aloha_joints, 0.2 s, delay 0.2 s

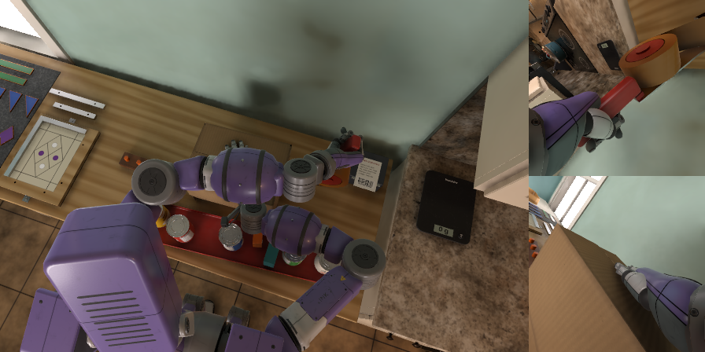R joints 102 42 -102 124 16 -56 76, 495 -16 187, 37 11 -92, 78 50 37, 30, tips 56 103 75, 27 144 96, 4 153 101, -18 145 97. L joints 127 -14 -89 66 48 -53 -45, 587 -274 469, 100 1 -9, 4 87 50, 0, tips 36 -74 95, 20 -41 110, 5 -32 73, -8 -26 72. Torso joints 481. Base. Camera 153 -181 1219, 33 8 -94, 26 -97 1
[2.224, -0.250, -1.547, 1.153, 0.838, -0.926, -0.783, 0.00, 0.036, -0.074, 0.095, 0.020, -0.041, 0.110, 0.005, -0.032, 0.073, -0.008, -0.026, 0.072, 1.782, 0.734, -1.784, 2.171, 0.271, -0.981, 1.321, 0.32, 0.056, 0.103, 0.075, 0.027, 0.144, 0.096, 0.004, 0.153, 0.101, -0.018, 0.145, 0.097, 0.481, 0.000, 0.000, 0.000]

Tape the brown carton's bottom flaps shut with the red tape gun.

[2.143, -0.210, -1.592, 1.245, 0.777, -0.968, -0.788, 0.00, 0.038, -0.090, 0.074, 0.019, -0.034, 0.106, 0.005, -0.033, 0.071, -0.008, -0.024, 0.068, 1.789, 0.722, -1.798, 2.157, 0.306, -0.986, 1.302, 0.15, 0.058, 0.102, 0.076, 0.026, 0.136, 0.104, 0.005, 0.149, 0.107, -0.017, 0.144, 0.097, 0.481, 0.000, 0.000, 0.000]
